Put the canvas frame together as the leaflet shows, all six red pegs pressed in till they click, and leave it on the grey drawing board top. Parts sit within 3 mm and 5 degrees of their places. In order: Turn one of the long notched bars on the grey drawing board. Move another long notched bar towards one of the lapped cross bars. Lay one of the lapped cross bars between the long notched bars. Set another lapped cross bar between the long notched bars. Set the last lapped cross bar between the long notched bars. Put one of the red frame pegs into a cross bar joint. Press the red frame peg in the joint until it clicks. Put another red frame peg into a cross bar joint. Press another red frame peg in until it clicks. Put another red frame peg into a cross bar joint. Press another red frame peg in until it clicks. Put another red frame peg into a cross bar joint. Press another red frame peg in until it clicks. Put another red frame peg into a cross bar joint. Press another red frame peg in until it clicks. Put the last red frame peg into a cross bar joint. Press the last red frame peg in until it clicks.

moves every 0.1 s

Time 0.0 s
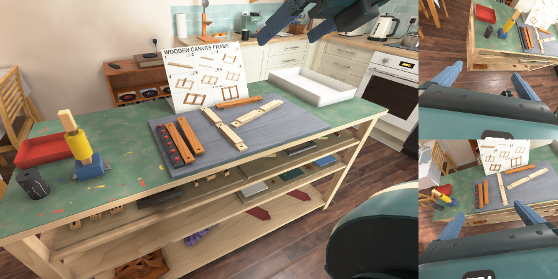C537 R534519347462565566588505546110e616523294 L380545247501566575597480516110e402542143 E472537

hold
hold
B501498499
B502496499
B503493498
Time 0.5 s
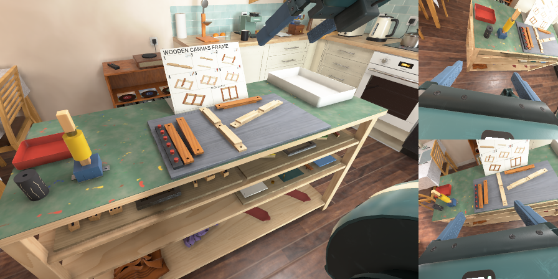C537 R534519347462565566589505546110e615523293 L380545247501566575597480516110e402542143 E472537

B504491497
B506489496
B507487496
B508485495
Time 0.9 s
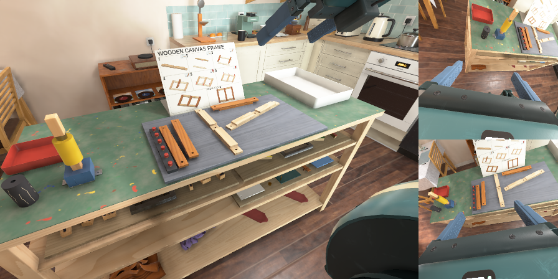C537 R534519347462565566589505546110e615523293 L380545247501566575597480516110e402542142 E472537

B508483494
B509481494
B510479493
B511478493
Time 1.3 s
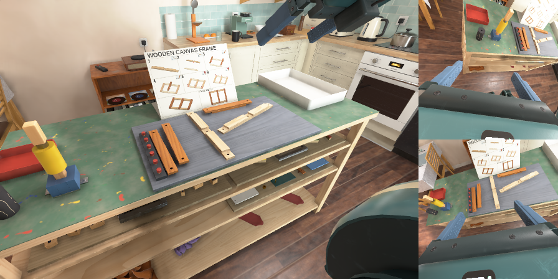C537 R534519347462565566589505546110e615523293 L380545247501566575597480516110e402542142 E472537

B512476492
B513474491
B514472490
B515470490
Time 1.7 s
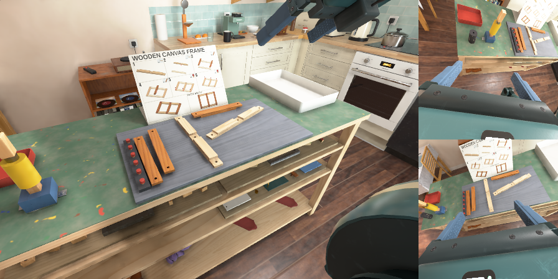C537 R534519347462565566589505546110e614523293 L380545247501566575597480516110e401542141 E472537

B515469490
B516467490
B517466489
B517465488
